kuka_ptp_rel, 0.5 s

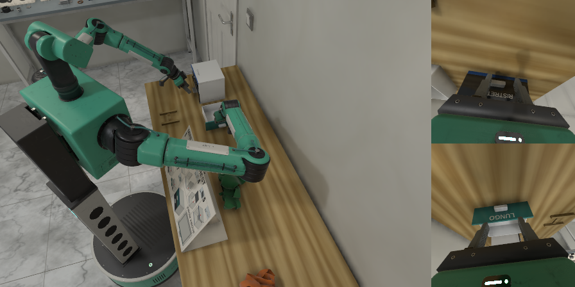R joints 71 56 -90 107 -101 47 -8, 592 -207 98, 28 44 -85, -85 53 0, 66. L joints 92 31 -125 88 75 -31 -146, 701 146 50, 39 -27 -88, 58 82 1, 50. Torso joints 677. Base. Camera -185 -849 1148, 47 42 -78, 63 -77 -4

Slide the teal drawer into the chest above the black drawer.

R: PTP_REL {A1 -1.71, A2 1.46, A3 -0.13, A4 0.65, A5 -2.24, A6 -2.54, A7 2.25}
L: PTP_REL {A1 0.03, A2 -0.06, A3 0.02, A4 -0.05, A5 0.10, A6 -0.04, A7 -0.05}
